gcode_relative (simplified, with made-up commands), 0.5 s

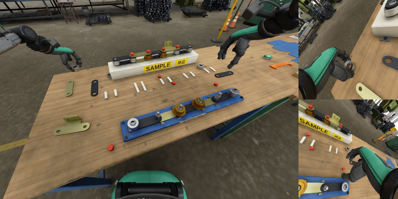R 548 -316 177, 1 0 -100, 100 1 1, 53, tips 15 12 124, 24 81 125, 6 81 125, -10 40 66, -21 39 60. L 679 432 63, 0 0 -100, -97 24 1, 35, tips 15 -21 124, 23 -71 125, 6 -71 125, -10 -41 57, -22 -41 52. Base. Head 0 40. Camera 162 0 390, 64 0 -77, 0 -100 0

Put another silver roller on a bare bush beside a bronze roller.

T1 G91 G1 X0.0 Y0.0 Z0.0 A0.0 B0.0 C0.0 S52.9
T2 G91 G1 X-63.4 Y-94.9 Z13.0 A-0.3 B-0.6 C-14.6 S20.3
T2 M100 (ring) 0.1 -2.0 -1.3
